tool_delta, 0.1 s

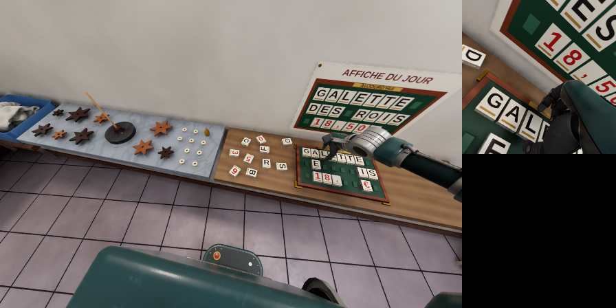R 404 542 380, 0 100 0, 21 0 98, 32, tips 15 15 124, 14 79 125, 6 44 68, -10 41 59, -22 41 52. Base. Camera 1464, 0 82 57, 100 0 0

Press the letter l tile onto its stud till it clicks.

R500515492492500499501t500499500i500500500m500500505r500498504l500499503 B500500500
